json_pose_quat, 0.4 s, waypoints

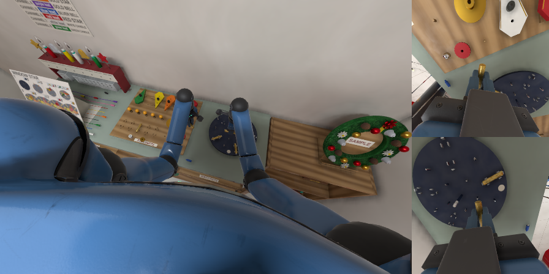R 518 -15 129, 0 0 -100, -100 -1 0, 12. L 505 229 129, 0 0 -100, 82 -58 0, 12. Base. Camera 91 15 851, 44 12 -89, 27 -96 0
{"right": {"position": [0.518, -0.015, 0.129], "rotation": [0.000, -0.710, 0.705, 0.002], "gripper": 0.012}, "left": {"position": [0.505, 0.229, 0.129], "rotation": [0.001, -0.888, -0.461, 0.001], "gripper": 0.012}, "base": [0.000, 0.000, 0.000]}

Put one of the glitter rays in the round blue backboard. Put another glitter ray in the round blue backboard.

{"right": {"position": [0.518, -0.014, 0.129], "gripper": 0.000}, "left": {"position": [0.505, 0.230, 0.129], "rotation": [0.000, -0.888, -0.461, 0.001], "gripper": 0.000}, "base": [0.000, -0.013, 0.000]}
